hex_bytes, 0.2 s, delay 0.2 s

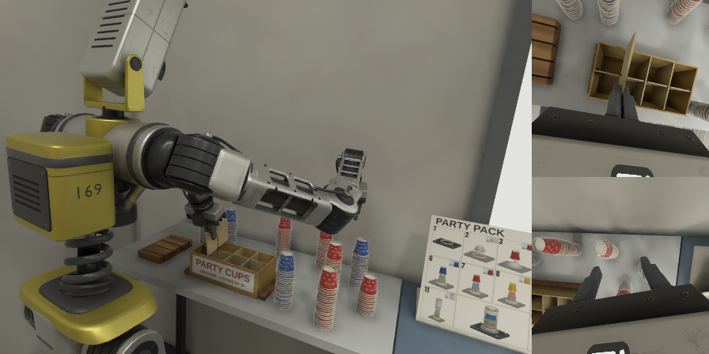R 272 332 1004, 7 92 40, 98 0 -18, 69. L -138 411 954, 19 91 38, 90 0 -45, 2. Base. Camera 555, 2 22 98, 100 -7 0

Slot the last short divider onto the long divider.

8008008008008008005EC7E08008C680874E802FF4800800800
